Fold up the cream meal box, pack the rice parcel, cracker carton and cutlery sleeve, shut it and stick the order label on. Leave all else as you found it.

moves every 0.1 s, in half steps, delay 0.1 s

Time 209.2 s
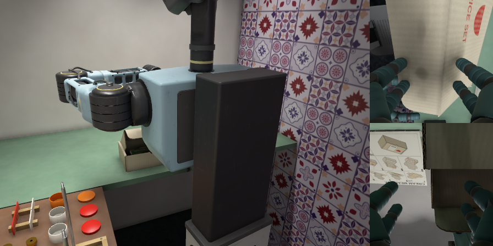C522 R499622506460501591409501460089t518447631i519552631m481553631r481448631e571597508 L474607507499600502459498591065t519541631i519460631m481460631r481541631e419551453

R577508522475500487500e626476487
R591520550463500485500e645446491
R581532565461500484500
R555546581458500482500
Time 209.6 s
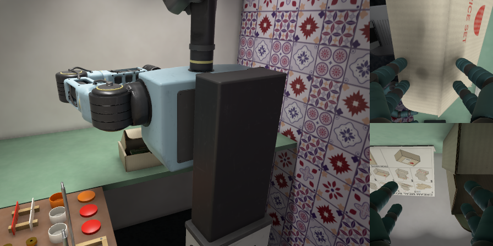C522 R514626513460523589409501459089t518447631i519552631m481553631r481447631e593590507 L474607507499600502459498591065t519541631i519460631m481460631r481541631e419551453

R526556590458500482500
R502554599458502481500
R486546602457502479500
R475518606452502478500
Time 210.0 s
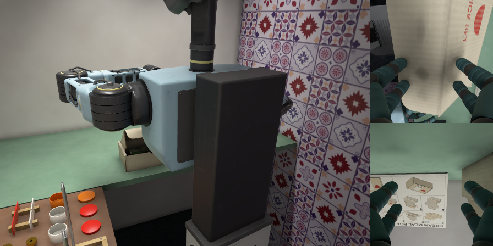C522 R516637531465549580409501460089t518447631i519552631m481553631r481447631e601578509 L474607507499600502459498591065t519541631i519460631m481459631r481541631e419551453

R468488606445502476500
R463456601441502476500e474436542
R456440593441500476500e455440547
R440446586441500476500
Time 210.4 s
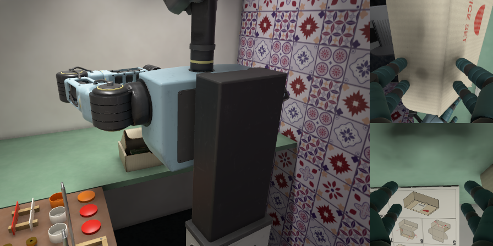C522 R510633550476577559408502460089t518447631i519552631m481553631r481447631e596568516 L474607507499600502459498591065t519541631i519460631m481459631r481541631e419551453

R425464578439500476500
R405490557439500476500
R395508531439500476500
R392516492441502476500
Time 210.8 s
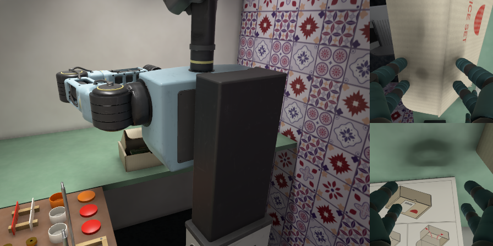C522 R495631562489596525408500460089t518447631i519552631m481553631r481447631e573566525 L474607507499600502459498591065t519541631i519459631m481459631r481541631e419551453

R402514461445502476500
R435508457463500485500
R470504474483500493500
R495500491 L503498497
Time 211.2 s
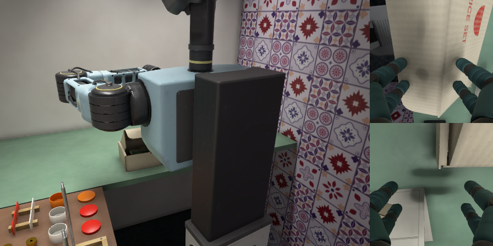C522 R481632556500600499408500460089t518447631i519552631m481553631r481447631e551567523 L473607507499600502459498591065t519541631i519459631m481459631r481541631e419551453

hold
hold
R501500497
hold
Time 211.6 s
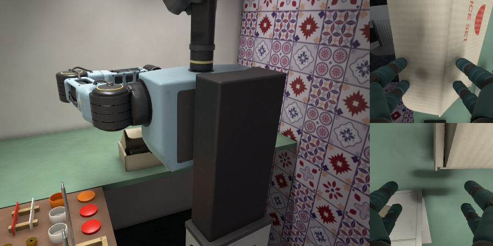C522 R482633556500600499408500460089t518447631i519552631m481553631r481447631e551567523 L474607507499600502459498591065t519541631i519459631m481459631r481541631e419551453

R503504495
R506510487 L503496501500502500500
R509516482 L503500503506502504500
R512518479 L501510504520502510500
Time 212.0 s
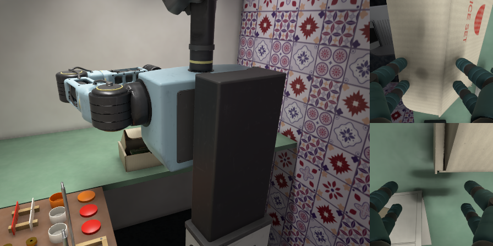C522 R482634554500600500408500460089t518447631i519552631m481553631r481447631e552568523 L474607507499600502460497592065t519541631i519459631m481459631r481541631e419551453

R509512482 L499520504527500512500
R504506488 L496524508527500512500
L494524513520500508500
R501500497 L491526518m500501500
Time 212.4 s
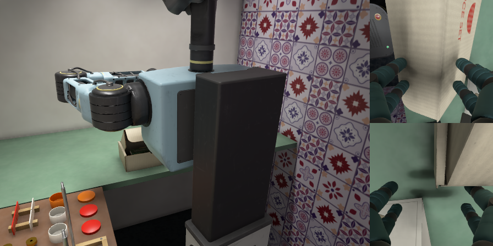C522 R483636552500600500408500461089t518447631i519552631m481553631r481447631e554569523 L473611509492598518461481590066t519541631i519459631m481458631r481541631e418551452

L489526523500500500500i500501500
Ri500501500 L486526528490500495500m500502500
L489528523
L497534510502500499500i500502500m500503500
